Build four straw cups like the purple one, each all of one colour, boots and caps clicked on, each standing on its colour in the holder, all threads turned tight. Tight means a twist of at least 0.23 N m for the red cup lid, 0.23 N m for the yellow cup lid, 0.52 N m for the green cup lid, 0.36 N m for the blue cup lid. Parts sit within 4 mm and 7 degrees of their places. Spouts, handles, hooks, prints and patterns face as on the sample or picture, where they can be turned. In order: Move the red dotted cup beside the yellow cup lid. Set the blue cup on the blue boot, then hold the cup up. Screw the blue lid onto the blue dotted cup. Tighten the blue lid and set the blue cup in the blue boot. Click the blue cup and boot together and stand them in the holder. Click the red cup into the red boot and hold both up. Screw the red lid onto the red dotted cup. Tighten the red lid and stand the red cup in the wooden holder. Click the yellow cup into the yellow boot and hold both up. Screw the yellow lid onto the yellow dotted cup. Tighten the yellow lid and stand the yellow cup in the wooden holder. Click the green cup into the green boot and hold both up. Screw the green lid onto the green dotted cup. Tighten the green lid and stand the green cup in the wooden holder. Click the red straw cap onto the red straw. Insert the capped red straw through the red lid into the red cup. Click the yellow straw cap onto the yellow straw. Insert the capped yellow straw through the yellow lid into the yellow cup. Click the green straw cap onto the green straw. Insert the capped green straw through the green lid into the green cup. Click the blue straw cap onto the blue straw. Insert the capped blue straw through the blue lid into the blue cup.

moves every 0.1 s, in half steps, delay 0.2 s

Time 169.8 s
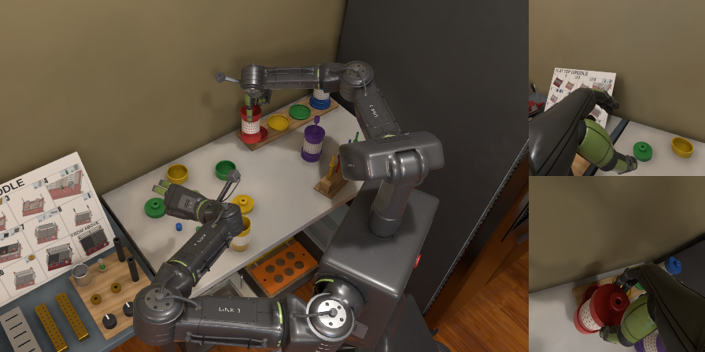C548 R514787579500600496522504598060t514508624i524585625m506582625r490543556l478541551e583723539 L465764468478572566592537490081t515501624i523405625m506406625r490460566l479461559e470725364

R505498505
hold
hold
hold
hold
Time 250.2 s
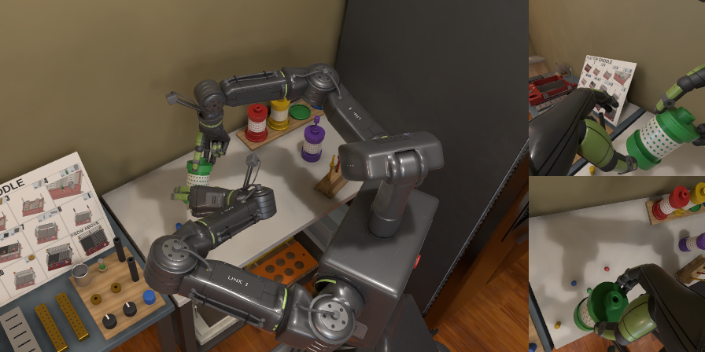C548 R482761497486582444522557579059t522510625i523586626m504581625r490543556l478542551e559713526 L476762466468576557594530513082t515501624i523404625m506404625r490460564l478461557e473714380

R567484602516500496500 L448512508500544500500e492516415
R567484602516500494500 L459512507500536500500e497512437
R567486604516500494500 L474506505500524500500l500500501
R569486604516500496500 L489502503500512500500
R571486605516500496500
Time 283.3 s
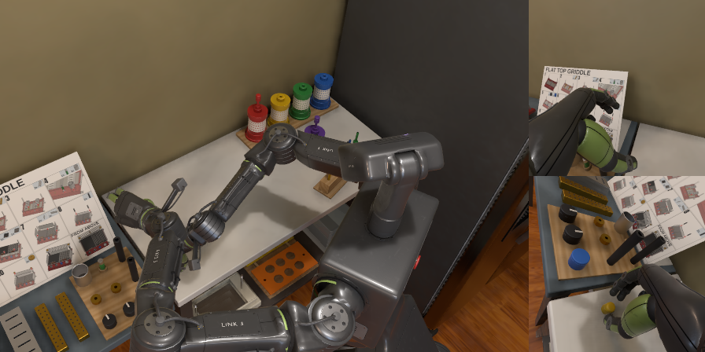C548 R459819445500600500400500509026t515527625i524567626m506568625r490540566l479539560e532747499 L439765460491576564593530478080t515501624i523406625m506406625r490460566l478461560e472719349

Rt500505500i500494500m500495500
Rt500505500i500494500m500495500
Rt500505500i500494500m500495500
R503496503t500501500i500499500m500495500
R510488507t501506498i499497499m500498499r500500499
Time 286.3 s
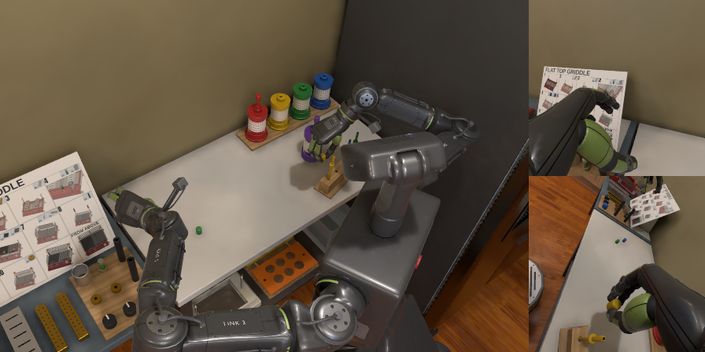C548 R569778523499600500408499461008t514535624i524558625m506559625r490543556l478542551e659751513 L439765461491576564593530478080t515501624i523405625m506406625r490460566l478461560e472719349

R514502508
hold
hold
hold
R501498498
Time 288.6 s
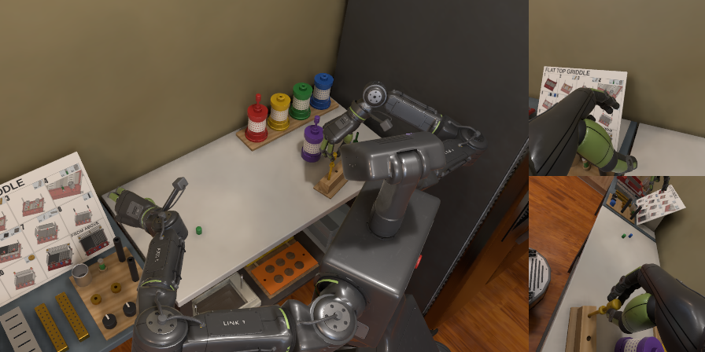C548 R574784526499600500409499458008t514535624i524558625m506559625r490543556l478542551e661753510 L439765461491576564593530478080t515501624i523405625m506406625r490460566l478461560e472719349

R501498498500498500500t501507498i499496499m500497499
R501496498t499500500i500499500m500499500
R501490496t500498500i500502500m500502500
R501484496500502500500t500496500i500504500m500504500
R501474496t501494500i500509500m500508500r500499502l500499501
R499468496t501494500m500508500r501497503l500499504
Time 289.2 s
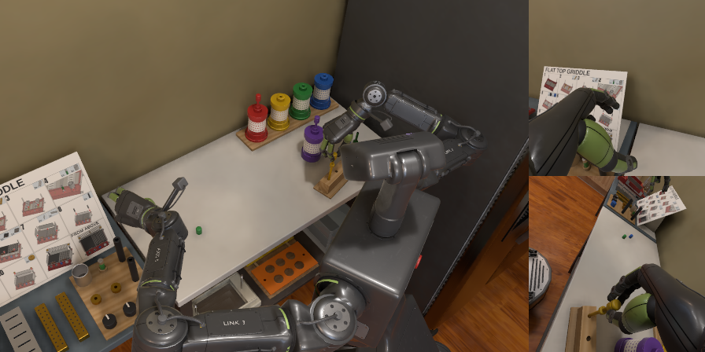C548 R574783526499600499410499457012t514533624i524559626m506561625r490543556l478542551e661752511 L439765461491576564593530478080t515501624i523405625m506406625r490460566l478461560e472719349

R499472498i500505500m501503500r500498506l500499503
R499480498i500501500r500499504l501499505
R501488498501500498500r500500503l500500503e496504505
Rr500500502l500500503
Rr500500502l500500502
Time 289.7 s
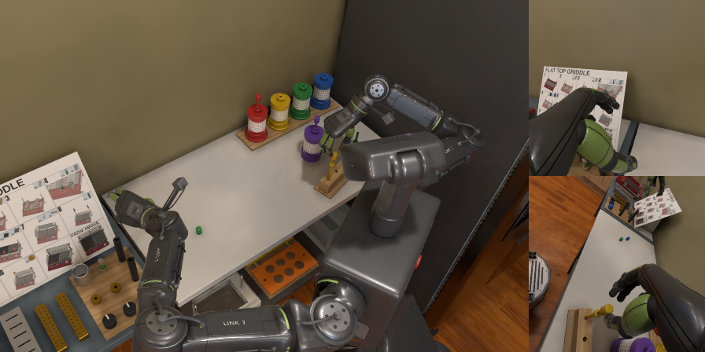C548 R574777526500600499409500458025t515527624i524567626m507567625r490540562l478540556e660752512 L439765461491576564593530478080t515501624i523405625m506406625r490460566l478461560e472719349

Rr500500502
Rt500505500i500494500m500496500r500500503l501499502
R501500498502498501500
Ri500494499m500496500
R502500499500500500500t500504500i500494499m500496500
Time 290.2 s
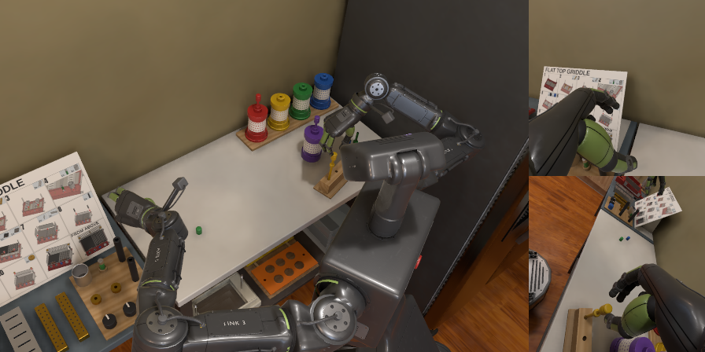C548 R574777526500600500409500458021t515529624i524564626m507565625r490540565l479539559e659752513 L439764461491576564593530478080t515501624i523405625m506406625r490460566l478461560e472719349

Rt500504500i500495500m500496500
R501498496t500504500m500496500
Rt500504500i500496500m500496500
R501500496t500504500i500495500m500496500
R501504498t500504500i500495500m500495500
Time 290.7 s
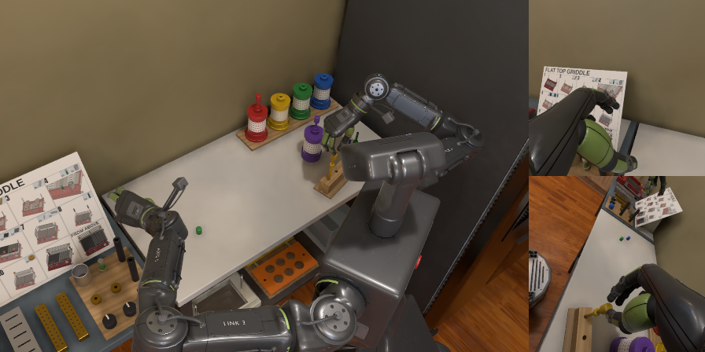C548 R574777527500600500409500457008t515535624i524557625m507559625r490540566l479539560e659752512 L439764461491576564593530478080t515501624i523406625m506406625r490460566l478461560e472719349

R501512498t500504500i500496500m500495500
R501518496t500504500m500495500
R501524496t500502500m499500500
R503530497t501508498i499496499m500499500r500500499l500500499
R502536499t501508497
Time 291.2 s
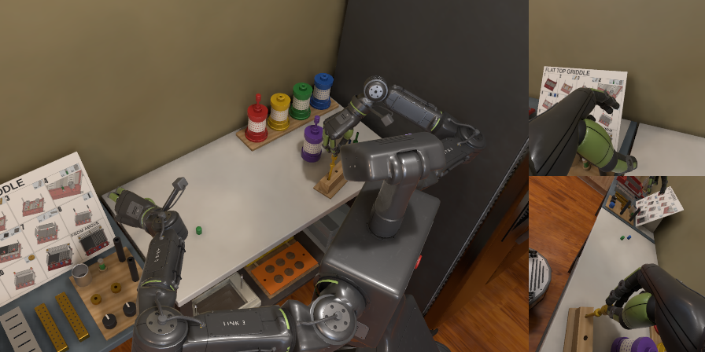C548 R574780526499600500409500458000t515539625i524551626m506550624r490540566l479539560e660752512 L439764461491576564593530478080t515501624i523405625m506406625r490460566l478461560e472719349

R504540501r500501498l500500498
R505540504t502507497i498496498m500501502
R505536504
R505520504t502509497i498495498m500500502r500500499l500500499
R505502504497500497500t502510497e498506499
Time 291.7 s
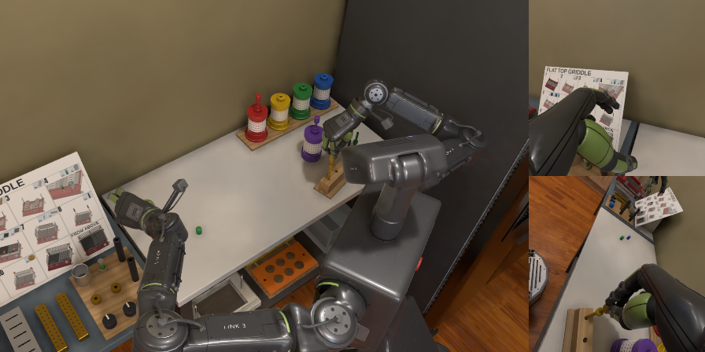C548 R573780526498600501409499458000t514541623i524550625m506548621r490541564l479539558e660752511 L439764459491576565593530478080t515501624i523405625m506406625r490460566l478461560e472719349

R503484503t502512496i498493497m500499501r500500499e495504505
R502470501r500500499l501501499e493496509
R501472496e494498507
Rt502513496m500497499r500500499
Rt502514495i498493498
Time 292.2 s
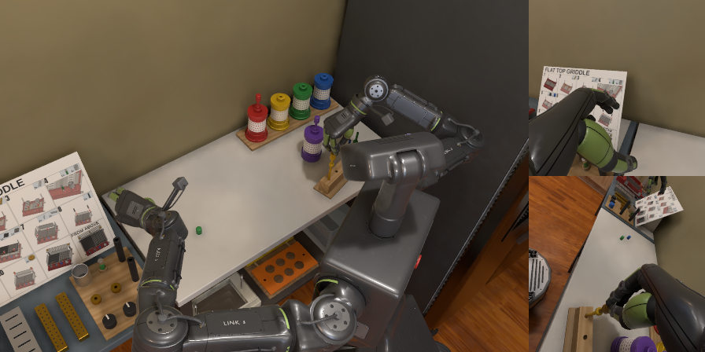C548 R574777527500600500409500458000t515542623i523549625m506549623r490541563l479540557e659752513 L439765461491576564593530478080t515501624i523405625m506406625r490460566l478461560e472719350

Rt502515494i498493497m500496498
Rt502516493i498491496m499495497l500500499
Rt502517493m499494497
R499498498t502513494i499494497m499497498
R498498499500498500500t501499498i501505500m500507501r500500502l500500502
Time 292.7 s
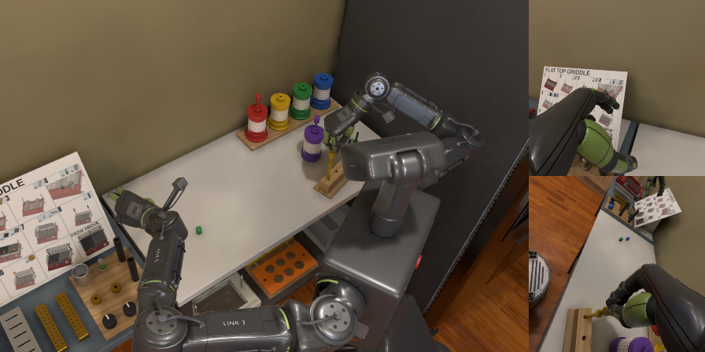C548 R574776527500600500409500458000t515544623i523549625m506549623r490541562l479540556e659752512 L439764461491576564593530478080t515501624i523405625m506406625r490460566l478461560e472719349

R495502503t500485501i501517502m500517503
R495506505500502500500t499481502i501518501m501518503r500499503l500500503
R495516503t499483502i500514500r500500502
R498528501i499506499r500500502
R498532499t501498500l500499501
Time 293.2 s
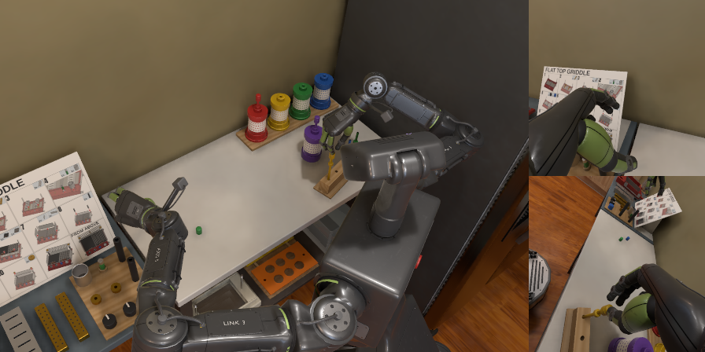C548 R573778528500600500409500458024t514528624i525567626m506567626r490540565l479540558e659752513 L439765461491576564593530478080t515501624i523405625m506406625r490460566l478461560e472719349

R501528498i499500500
R501516496
R501504496m500500499
hold
hold
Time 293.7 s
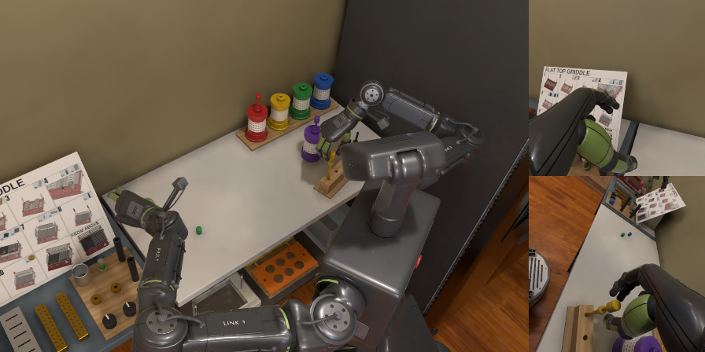C548 R573784528500600500409500458028t515526624i524568625m506569626r490540566l478539560e660752512 L439764461491576564593530478080t515501624i523406625m506406625r490460566l478461560e472719349

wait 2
R502498499500498500500t500505500i500495500m500496500
R502496499
Ri500495500m500496500
Rt500504500i500494500m500496500
Rt500504500i500495500m500496500
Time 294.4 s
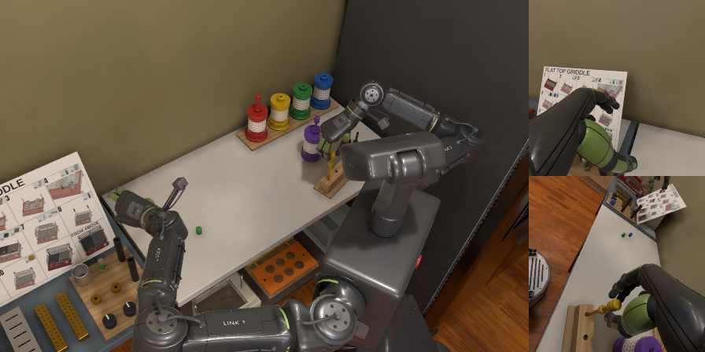C548 R573784528500600499410500457019t515530624i524563626m506565625r490540566l478539560e660751512 L439764461491576564593530478080t515501624i523406625m506406625r490460566l478461560e472719349

Ri500494500m500496500
Rt500504500i500494500m500496500
R501496496t500499500i500499500m500496500
R501484496502502501500t500501499i500498499m500499500
R501466496t500508498i499496498m500499499r500500499l501500499
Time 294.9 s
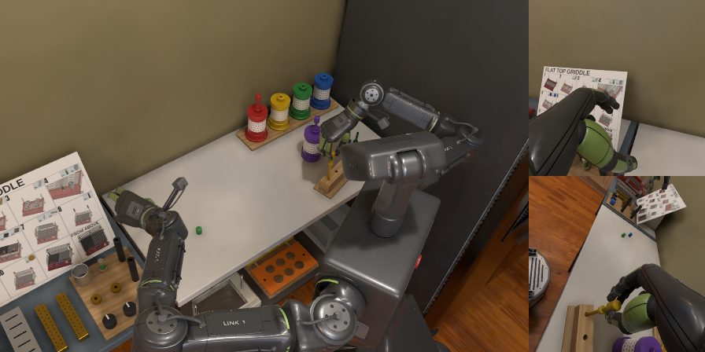C548 R573784528500600500410500457012t515531625i524558626m506559625r490540566l478539560e660751512 L439765461491576564593530478080t515501624i523405625m506406625r490460566l478461560e472719349

R501438498t501514496i499493498m500497498r500500497l501500497e487498515
R498416499t501512497i499494498e480492526
R493406509500504500500m500495498r500500497e472484534
R488406522500510500500t502511497i498493498r500500497l501500498
R476410543500520500500t502512496m499494497l501501498
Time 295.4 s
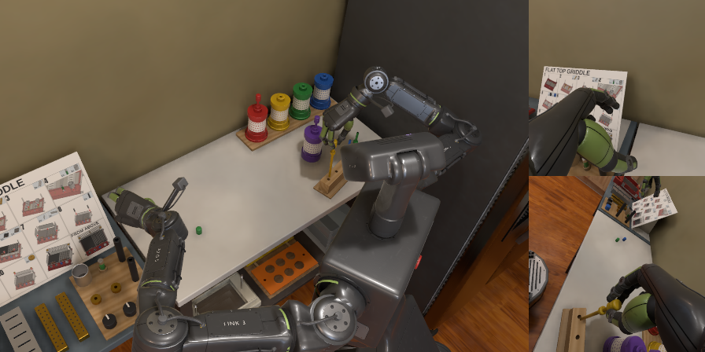C548 R572767529499600500409500459009t515534624i524557626m507560625r490540563l479539557e656750517 L439764461491576564593530478080t515501624i523405625m506406625r490460566l478461560e472719349

R466420561500528500500t502513495i498493497r500500497l500500498
R461424574502532501500t502514496i498492497r500500497l500500498
R458426578502534499500l500500498
R455430581502536499500t502513496r500501497l500501498
R455436581504538501500l500501498
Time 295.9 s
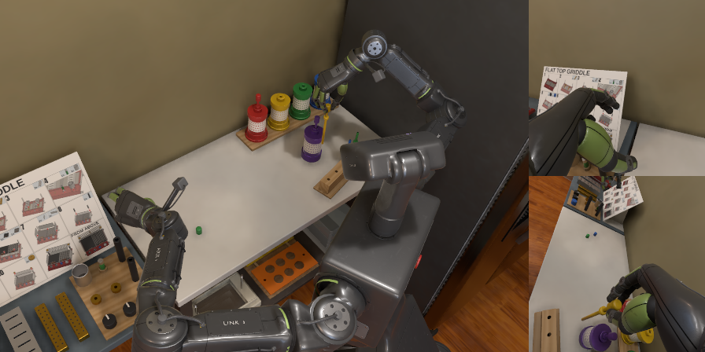C548 R562744549500600501401500486008t515535624i524557626m506559624r491540559l479540553e644738529 L439765461491576564593530478080t515501624i523406625m506406625r490460566l478461560e472719350

R455454587504538501500
R452478590504540501500r499501499l500501499
R449502596504542501500
R448518598504542499500
R449526600504544499500r500502499
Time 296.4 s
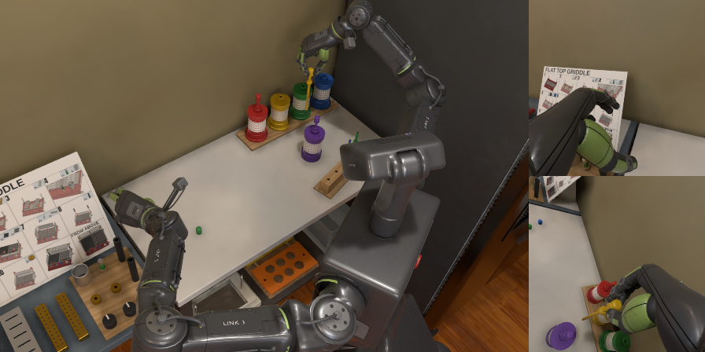C548 R550737571500600502402500519008t515535624i524557626m506559624r490541557l478541551e629728536 L439764461491576564593530478080t515501624i523406625m506406625r490460566l478461560e472719349

R449530600506544502500e442476515
R455536589506540502500e447480510
R463536573506532502500
R476534549504522499500
R489526526502512499500
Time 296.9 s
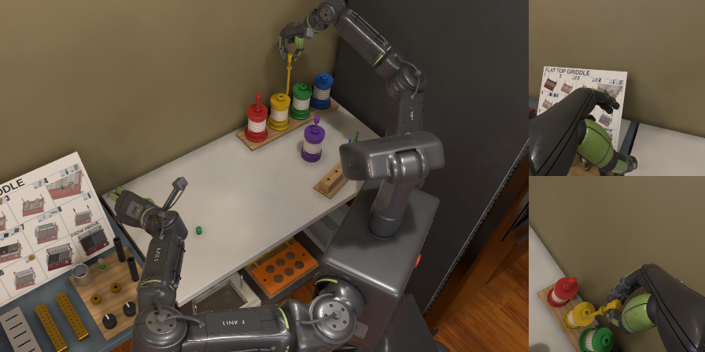C548 R537745596501600504415499553008t515535624i524557626m506559624r490543556l478541551e614723539 L439765461491576564593530478080t515501624i523405625m506406625r490460566l478461560e472719349

R497514510
R502504501502502501500
hold
R501498496502500501500
hold
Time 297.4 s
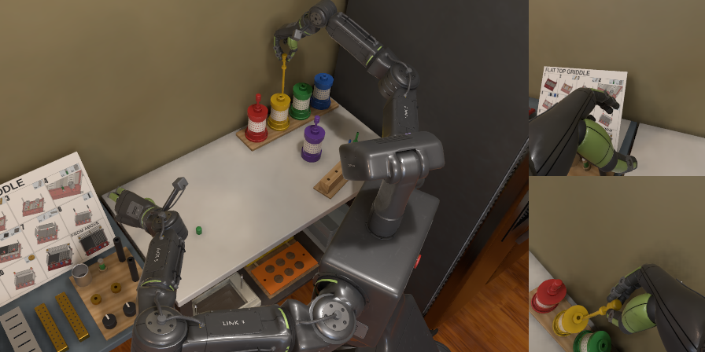C548 R535749600502600505418499558008t515535624i524557626m506559624r490543556l478541551e612723540 L439764461491576564593530478080t515501624i523406625m506406625r490460566l478461560e472719349

R501500496499500502500
R502504494496500505500
R502506494496500507500
R502506494
R501506496
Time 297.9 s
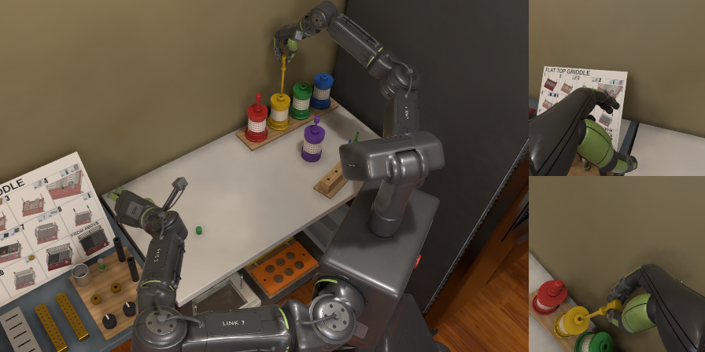C548 R535751600499600503418497558008t515535624i524557626m506559624r490543556l478541551e613724540 L439765461491576564593530478080t515501624i523405625m506406625r490460566l478461560e472719349

R499508496
R501508496498500499500
R501504496
hold
hold
